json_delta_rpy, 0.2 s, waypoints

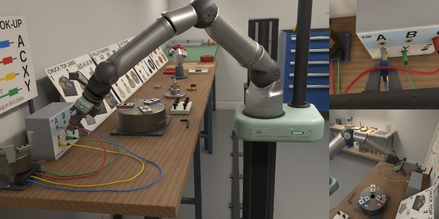R 408 -635 113, 0 -63 -78, -100 0 0, 13. Camera 1409 -103 484, -93 -20 -29, -20 98 -5

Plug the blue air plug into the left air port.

{"arm": {"position": {"x": 0.3, "y": -3.6, "z": 1.0}, "grip": 0.00}}
